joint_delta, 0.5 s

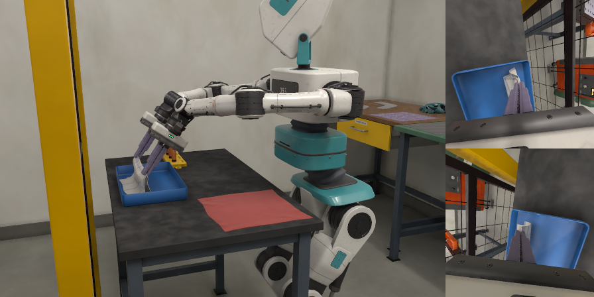R joints 78 54 -81 97 -123 66 -41, 629 -296 898, 58 -2 -81, -81 2 -58, 2. L joints 92 -2 -100 68 -119 70 -13, 631 -64 896, 57 -1 -82, 82 -1 57, 2. Torso joints 319. Base. Camera 812 1323 1313, -31 -92 -24, -95 32 -1

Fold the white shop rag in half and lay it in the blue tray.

R416570474624401463601501 L457523451634424517641501 B500500500
